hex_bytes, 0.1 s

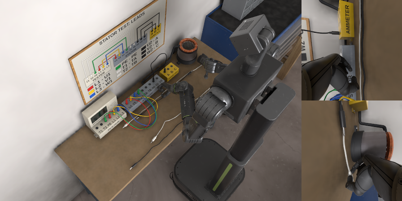R 362 1519 1245, 43 73 54, -78 0 62, 1, tips 14 28 91, 15 48 92, 6 37 54, -8 34 49, -18 33 44. L 63 1509 984, -64 72 -25, 36 0 -93, 8, tips 15 -24 90, 15 -54 92, 5 -37 62, -8 -34 56, -18 -33 50. Base. Camera 2383, 0 85 53, 100 -1 0

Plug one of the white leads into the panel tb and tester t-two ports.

7FE7F67F2800800800FFF80080080080080080080080D7F97F48097F87FE80D7F9800800800800800800E4D800800800800800800800800800800800800800800800800800800
